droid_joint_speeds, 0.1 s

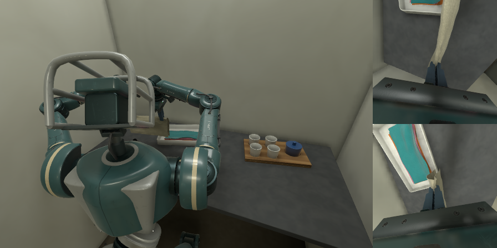R joints 110 7 -85 74 -82 100 -16, 494 19 195, 16 -2 -99, -98 11 -16, 2. L joints 119 41 -100 88 105 -93 -51, 516 213 196, 16 0 -99, -98 12 -16, 2. Torso joints 251. Base. Camera -341 -263 635, 86 15 -49, 14 -99 -6

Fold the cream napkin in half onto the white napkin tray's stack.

[-0.05, 0.27, -0.08, 0.00, -0.18, -0.10, -0.36, 0.99, -0.01, -0.43, -0.15, -0.36, 0.03, 0.21, 0.14, 0.99, 0.013, 0.000, 0.000, 0.00]
